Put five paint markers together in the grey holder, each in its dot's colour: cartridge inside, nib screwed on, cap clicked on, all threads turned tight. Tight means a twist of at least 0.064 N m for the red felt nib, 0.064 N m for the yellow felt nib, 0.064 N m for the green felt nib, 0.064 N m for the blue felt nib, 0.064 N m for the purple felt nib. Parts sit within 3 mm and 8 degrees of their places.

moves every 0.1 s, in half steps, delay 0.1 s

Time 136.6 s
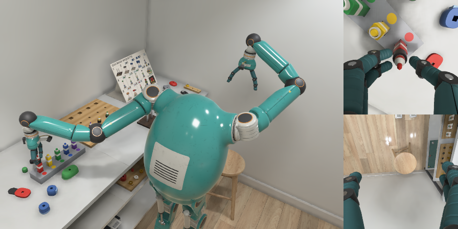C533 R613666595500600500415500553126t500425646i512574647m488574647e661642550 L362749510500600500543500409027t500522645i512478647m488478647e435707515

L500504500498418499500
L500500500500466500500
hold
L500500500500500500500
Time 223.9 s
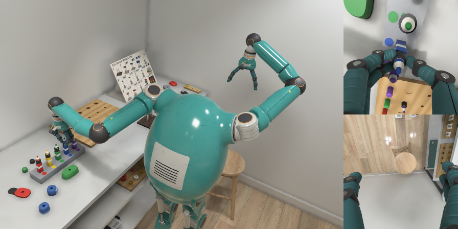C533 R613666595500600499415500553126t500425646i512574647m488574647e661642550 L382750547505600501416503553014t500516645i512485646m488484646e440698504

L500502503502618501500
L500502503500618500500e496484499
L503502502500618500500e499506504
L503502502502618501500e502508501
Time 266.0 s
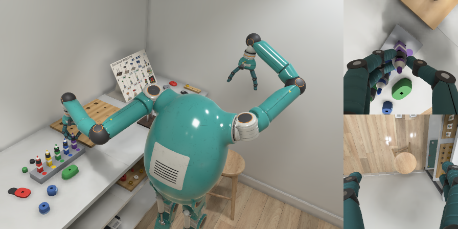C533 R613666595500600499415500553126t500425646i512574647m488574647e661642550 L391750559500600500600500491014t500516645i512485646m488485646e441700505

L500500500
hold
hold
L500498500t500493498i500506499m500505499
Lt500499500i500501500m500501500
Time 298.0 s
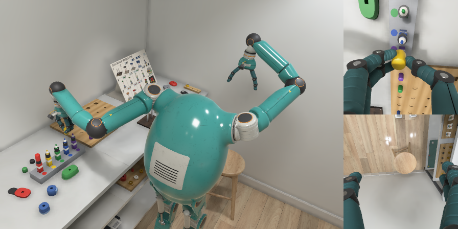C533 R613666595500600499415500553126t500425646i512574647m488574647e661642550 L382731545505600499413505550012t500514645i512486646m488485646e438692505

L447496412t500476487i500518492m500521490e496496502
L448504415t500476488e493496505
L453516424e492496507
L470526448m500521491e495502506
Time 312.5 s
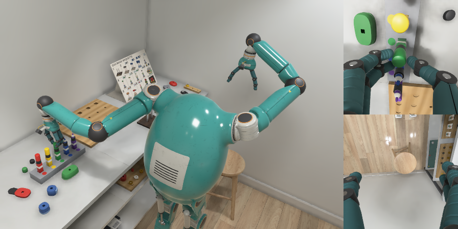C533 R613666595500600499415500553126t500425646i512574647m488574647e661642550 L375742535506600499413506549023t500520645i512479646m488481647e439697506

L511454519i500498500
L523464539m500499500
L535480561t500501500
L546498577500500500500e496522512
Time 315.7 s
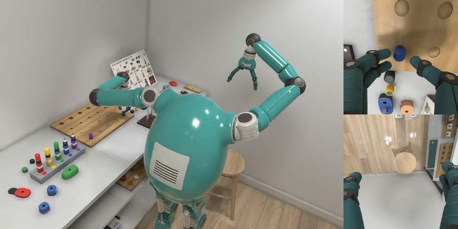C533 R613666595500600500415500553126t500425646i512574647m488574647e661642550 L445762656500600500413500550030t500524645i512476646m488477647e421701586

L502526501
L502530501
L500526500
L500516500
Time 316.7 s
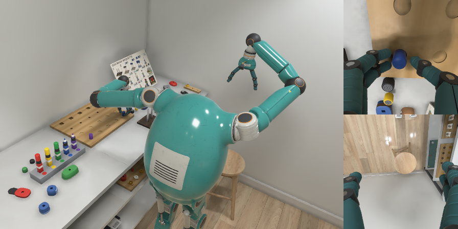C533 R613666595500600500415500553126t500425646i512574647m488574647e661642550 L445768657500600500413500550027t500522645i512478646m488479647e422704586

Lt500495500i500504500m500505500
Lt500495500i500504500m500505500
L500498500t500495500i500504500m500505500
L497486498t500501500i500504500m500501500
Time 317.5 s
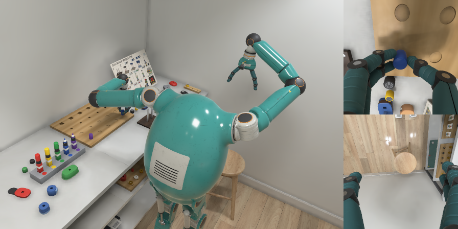C533 R613666595500600499415500553126t500425646i512574647m488574647e661642550 L442762652500600500413500550015t500517646i512485647m488485647e419700579

L452462416500500497500t500474486i500518492m500521491
L450466412
L450468412t500476488
L449470413498500499500m500522490
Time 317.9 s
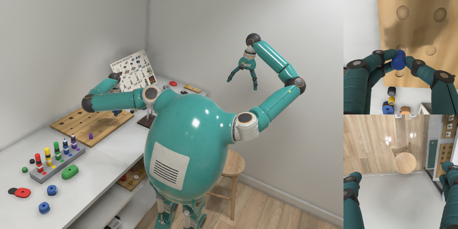C533 R613666595500600499415500553126t500425646i512574647m488574647e661642550 L432754633501600501413501550011t500514644i512486646m488485646e416697557

L449470413t500477488
L449472410497502498500
L449474410
L449472413498500499500e526504419
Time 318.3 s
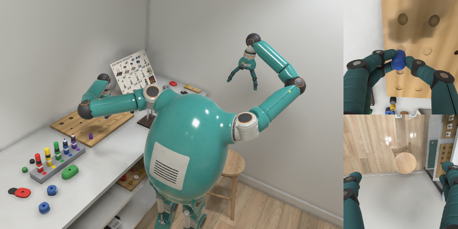C533 R613666595500600499415500553126t500425646i512574647m488574647e661642550 L421747613502600500414502550011t500514644i512486646m488485646e419693537

L449472413e531518425
L449476410500500497500e532504431
L447476409e530484434
L449474410498500499500e530476440
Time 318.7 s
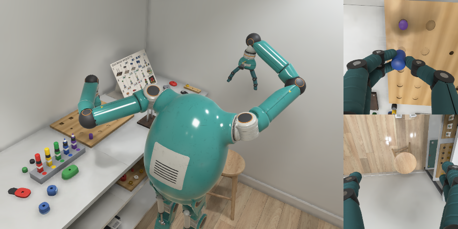C533 R613666595500600500415500553126t500425646i512574647m488574647e661642550 L409741593504600500414504550011t500514644i512486646m488485646e426693521

L449476410498500499500
L449478410498500499500e529484454
L447478412498500499500e527498463
L447482412e525506472
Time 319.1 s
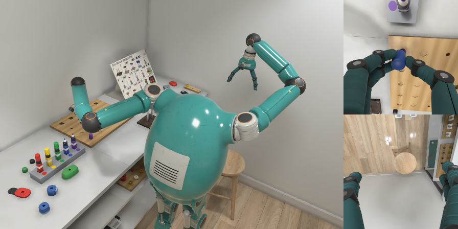C533 R613666595500600500415500553126t500425646i512574647m488574647e661642550 L398736573505600499414505550011t500514644i512486646m488485646e433690510

L447484409498500499500e523506477
L450490412e518506481
L455500421e514506486
L465512444e509506492
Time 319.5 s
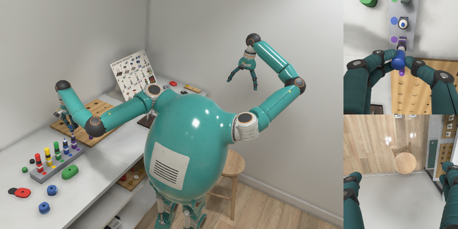C533 R613666595500600500415500553126t500425646i512574647m488574647e661642550 L387733554506600499414506550011t500514644i512486646m488485646e437692506

L479518468
L493514487
L498506496500500500500
hold
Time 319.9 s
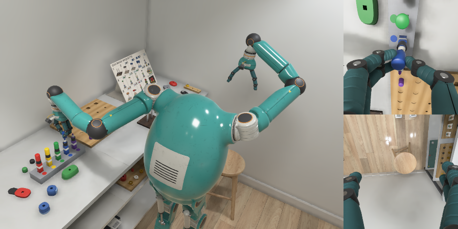C533 R613666595500600500415500553126t500425646i512574647m488574647e661642550 L383736547506600498414506550011t500514644i512486646m488485646e438693505

hold
hold
hold
L496504502497500498500
L495510503497500495500
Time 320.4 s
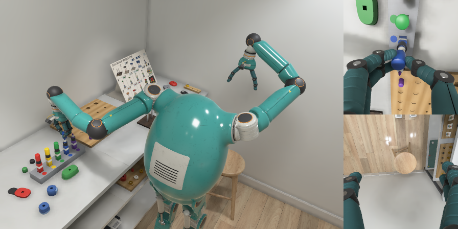C533 R613666595500600500415500553126t500425646i512574647m488574647e661642550 L383736547507600498414507550011t500514644i512486646m488485646e437692506

L496516502
L500522500
L500524500
L500522500
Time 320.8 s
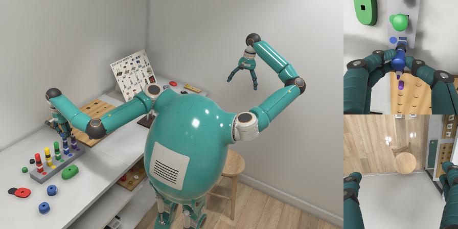C533 R613666595500600500415500553126t500425646i512574647m488574647e661642550 L382741548508600497414509550011t500514644i512486646m488485646e437694507

L500518500
L500514500
L500514500
L500514500
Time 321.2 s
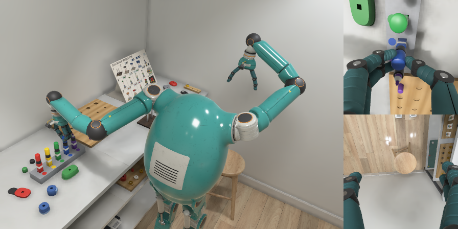C533 R613666595500600500415500553126t500425646i512574647m488574647e661642550 L382744548508600497414509550011t500514644i512486646m488485646e437696507

L500512500
L500516500t500478489m500523489
L500516500
hold
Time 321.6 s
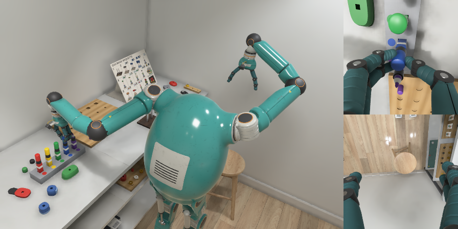C533 R614666595500600500415500553126t500425646i512574647m488574647e661642550 L382745547508600497414508550011t500514644i512486646m488485646e437696507

L500506500
L500498500
L500494500
L500490500
hold
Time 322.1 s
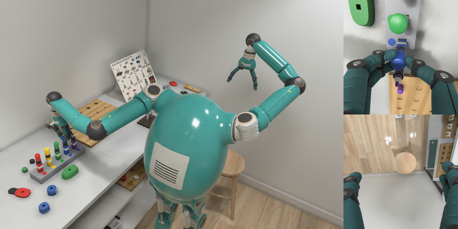C533 R613666595500600500415500553126t500425646i512574647m488574647e661642550 L382744547508600497414509550011t500514644i512486646m488485646e437695507

hold
L500498500
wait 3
L500504500t500483492i500514494m500518492
L500510500t500486495i500511496m500516494
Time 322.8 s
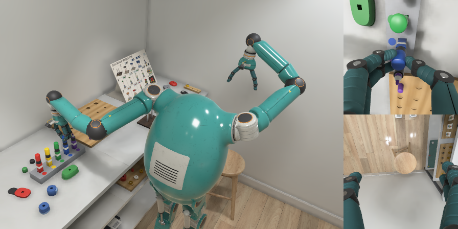C533 R613666595500600499415500553126t500425646i512574647m488574647e661642550 L382743548508600497414509550011t500514644i512486646m488485646e437695507

Lt500489496i500509497m500514495
Lt500490497i500507498m500512496
Lt500491497i500506498m500511496
Lt500492497i500505498m500510496
Lt500494498i500504499m500508497
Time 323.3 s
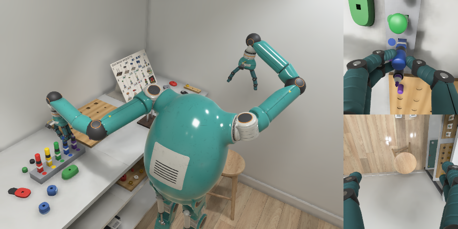C533 R613666595500600500415500553126t500425646i512574647m488574647e661642550 L382744547508600497414509550015t500516645i512485646m488484647e437695507

Lt500498499i500501499m500503499
L500500500t500501500i500499500m500499500
Lt500502500i500498500m500498500
L500498500t500503500i500497500m500497500
L500490500t500504500i500496500m500496500e499502502
L502480501t500506500i500493500m500493500
L505466507i500495501m500495500
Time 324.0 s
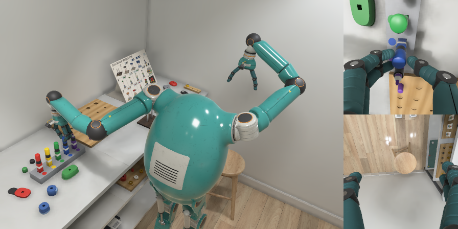C533 R613666595500600500415500553126t500425646i512574647m488574647e661642550 L382742548508600497414509550023t500521646i512480646m488480647e437695507

L510456516502500501500
L524466537i500499500
L534484557500500503500
L541506574500500503500e491522518
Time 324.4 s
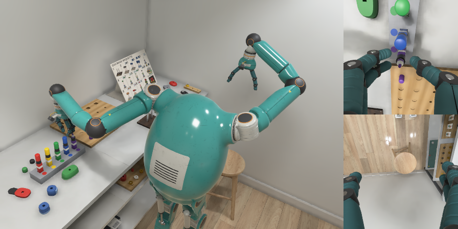C533 R613666595500600500415500553126t500425646i512574647m488574647e661642550 L387735555507600498414507550029t500524646i512477646m488477647e436692507

L548524581502500504500e490536523
L549536583502500504500e490540525
L549544580502500504500e489540530
L546550577502500504500e491542534
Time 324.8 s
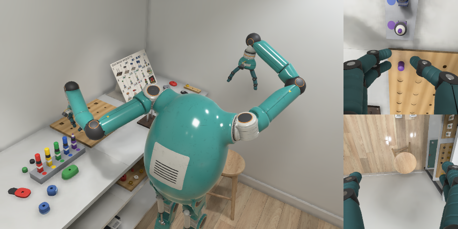C533 R613666595500600499415500553126t500425646i512574647m488574647e661642550 L397742573503600499414504550029t500524646i512477646m488477647e434701513

L543556575502500504500
L537566563502500504500
L528570548
L516560528502498501500
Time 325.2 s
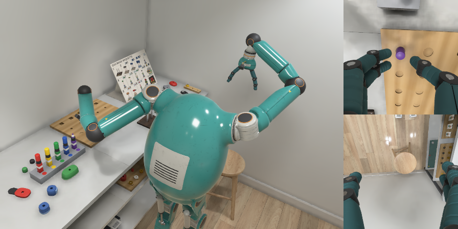C533 R613666595500600500415500553126t500425646i512574647m488574647e661642550 L405756587501600499414501550029t500524646i512477646m488477647e433710520

L507542513
L503522502502500501500
L501508498
hold
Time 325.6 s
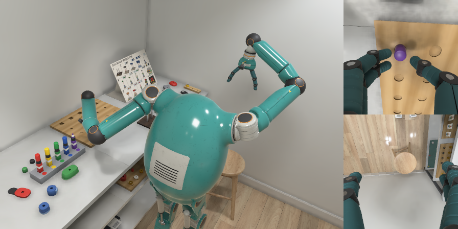C533 R613666595500600500415500553126t500425646i512574647m488574647e661642550 L407762589500600500413500550029t500524646i512477646m488477647e434713521

hold
L498510499
L496522499
L497526500
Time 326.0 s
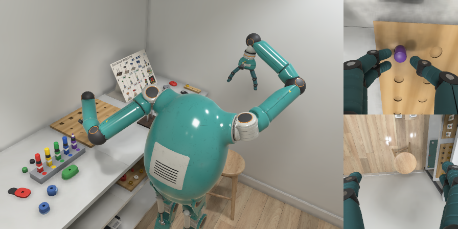C533 R613666595500600500415500553126t500425646i512574647m488574647e661642550 L406765589500600500413500550029t500524646i512477646m488477647e435714521

L500522500
L500514500
Le503508502
hold
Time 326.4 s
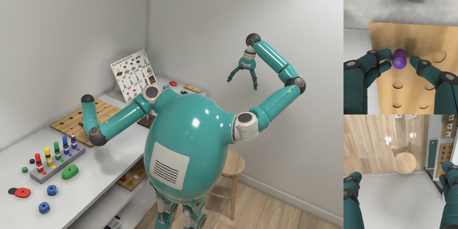C533 R613666595500600500415500553126t500425646i512574647m488574647e661642550 L406768589500600500413500550029t500524646i512477646m488477647e435716521

hold
Lt500496500i500504500m500505500
L503502500t500495500m500506500
Lt500495500i500504500
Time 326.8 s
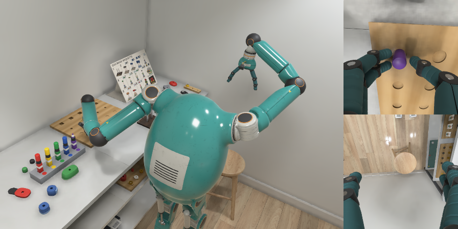C533 R613666595500600499415500553126t500425646i512574647m488574647e661642550 L406768589500600500413500550024t500521646i512480646m488480647e436716521

L500500500t500495500i500504500m500506500
Lt500495500i500504500m500506500
L500498500t500495500i500504500m500506500
L500484500t500500499i500505500m500501499
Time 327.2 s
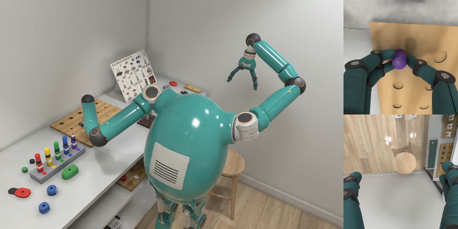C533 R613666595500600499415500553126t500425646i512574647m488574647e661642550 L406768589500600500413500550016t500517646i512483647m488485647e436716521

L498466499t500490496i500506498m500508497
L495444493498500499500t500480490i500513494m500515493
L494428485t500476489i500515493m500518493
L485420470500500497500t500482492i500513495m500514494
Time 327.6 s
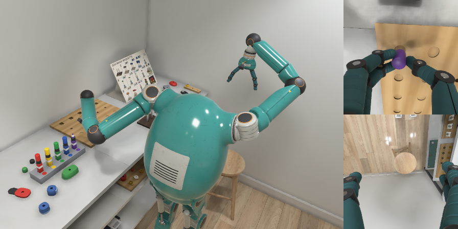C533 R613666595500600499415500553126t500425646i512574647m488574647e661642550 L405757587500600500413500550012t500514645i512484646m488486646e433710520

L475420457498500496500i500514494m500515494e495456478
L468430444t500481491i500515494m500516493e501458473
L461442433498500496500t500480490i500517493m500517493e508458468
L459448426t500479489m500518492e511460467
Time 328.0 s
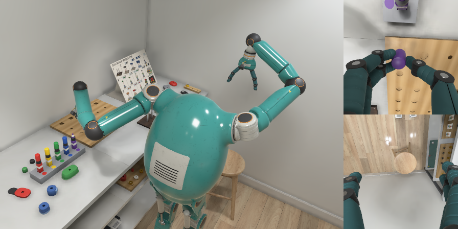C533 R613666595500600500415500553126t500425646i512574647m488574647e661642550 L399741575503600499413503550012t500514645i512484646m488487646e433700514

L459454426500500497500t500478489i500518492
L466468437m500519492
L472482452498500499500t500478489i500519492
L481502469t500477488m500519491
